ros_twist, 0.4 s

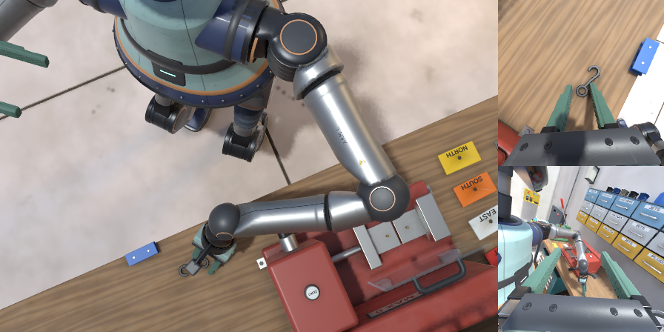R 296 -101 1322, -10 99 -7, 93 12 34, 80. L 488 203 895, 50 -10 -86, -19 -98 1, 35. Camera 355 278 1964, -11 -6 -99, -37 93 -1

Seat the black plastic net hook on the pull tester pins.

right_twist: {linear: {x: 0.000, y: 0.000, z: 0.000}, angular: {x: 0.00, y: 0.00, z: 0.00}}
right_gripper: {position: 0.080}
left_twist: {linear: {x: 0.001, y: 0.000, z: 0.000}, angular: {x: 0.00, y: 0.00, z: 0.01}}
left_gripper: {position: 0.023}
